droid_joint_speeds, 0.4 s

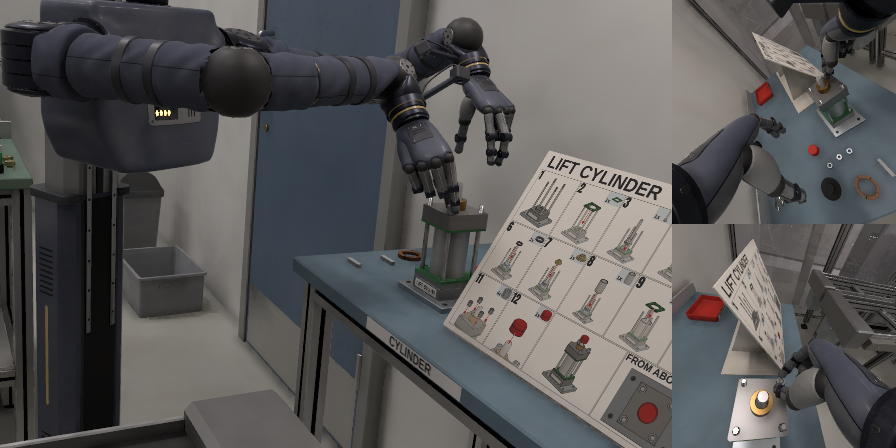R joints 91 -6 -89 74 48 -100 136, 603 111 167, 32 25 -91, 62 -78 0, 1, tips 15 35 124, 16 58 125, 6 45 63, -10 42 56, -22 41 51. L joints 71 68 -51 102 87 -75 2, 545 329 216, 0 0 -100, -87 49 0, 90, tips 15 6 124, 24 -99 125, 7 -99 125, -10 -40 66, -22 -39 59. Torso joints 677. Base. Camera 1056 -956 427, -51 82 -26, 83 54 9

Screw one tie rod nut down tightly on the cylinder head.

[0.00, 0.18, -0.02, 0.20, 0.01, 0.29, -0.40, 1.00, -0.006, -0.038, 0.013, -0.007, 0.043, 0.016, 0.000, 0.000, 0.000, 0.000, 0.000, 0.000, 0.000, 0.000, 0.000, -0.03, 0.01, -0.01, 0.02, -0.01, 0.04, 0.00, 0.06, 0.000, 0.000, 0.000, 0.000, 0.000, 0.000, 0.000, 0.000, 0.000, 0.000, 0.000, 0.000, 0.000, 0.000, 0.000, 0.015, 0.000, 0.000, 0.000]
